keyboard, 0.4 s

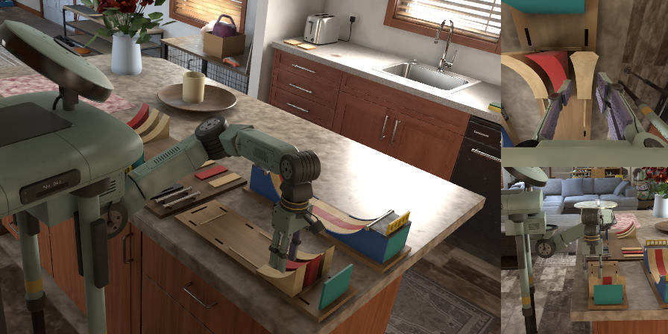R 162 742 984, 1 100 0, -69 0 -72, 42. Base. Camera 837, 5 46 89, 99 -10 0

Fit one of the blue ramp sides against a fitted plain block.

> a41 r17 w51 x20
